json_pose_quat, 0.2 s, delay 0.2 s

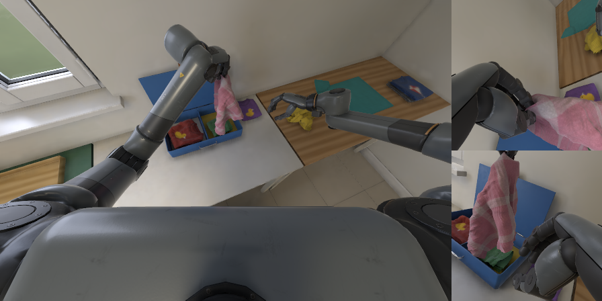R 556 -214 266, -4 47 -88, 77 57 27, 26, tips 17 26 123, 25 68 125, 6 68 125, -14 68 121. L 629 22 396, 28 1 -96, -71 68 -20, 0, tips 18 -43 122, 24 -58 123, 6 -52 126, -13 -51 121. Base. Head 0 63. Camera 113 0 779, 45 0 -89, 0 -100 0
{"right": {"position": [0.556, -0.214, 0.266], "rotation": [0.121, -0.410, -0.879, -0.212], "gripper": 0.026, "thumb": [0.017, 0.026, 0.123], "index": [0.025, 0.068, 0.125], "middle": [0.006, 0.068, 0.125], "ring": [-0.014, 0.068, 0.121]}, "left": {"position": [0.629, 0.022, 0.396], "rotation": [0.133, -0.398, 0.906, -0.054], "gripper": 0.000, "thumb": [0.018, -0.043, 0.122], "index": [0.024, -0.058, 0.123], "middle": [0.006, -0.052, 0.126], "ring": [-0.013, -0.051, 0.121]}, "base": [0.000, 0.000, 0.000], "head": [-0.002, 1.099]}

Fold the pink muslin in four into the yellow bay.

{"right": {"position": [0.532, -0.214, 0.237], "rotation": [0.198, -0.470, -0.815, -0.276], "middle": [0.006, 0.069, 0.124], "ring": [-0.015, 0.068, 0.121]}, "left": {"position": [0.585, 0.014, 0.417], "rotation": [0.152, -0.455, 0.874, -0.077], "thumb": [0.021, -0.067, 0.109], "index": [0.024, -0.046, 0.119], "middle": [0.006, -0.041, 0.119]}}
